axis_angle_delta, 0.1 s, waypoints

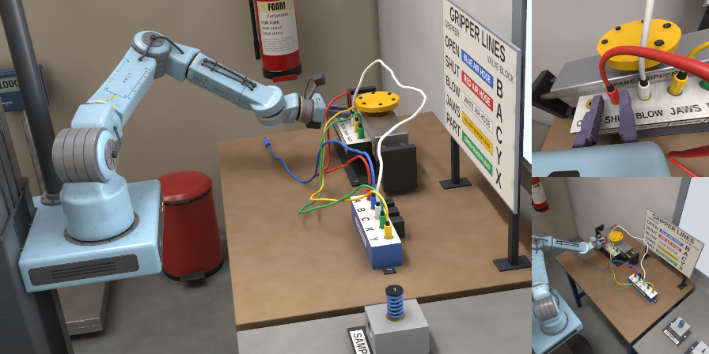R 664 280 120, 97 0 -26, 0 -100 0, 24. Camera 370 -1591 870, 4 90 -43, 99 -9 -11

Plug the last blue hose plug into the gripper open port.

position: -3.5 0.5 0.8; rotation: 0.60 0.54 -0.59 4.8
